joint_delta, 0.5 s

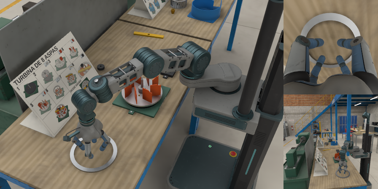R joints -30 -31 63 42 0 75 130, 462 553 38, 0 0 -100, 37 -93 0, 58, tips 0 -39 158, 38 0 158, 0 38 158, -38 0 158. Torso joints 594. Base. Camera -61 1186 1070, 31 -66 -68, -91 -42 -1

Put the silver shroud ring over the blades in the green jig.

R513483533494499472504554t500473500i528500499m500528500r472500499 B500500500
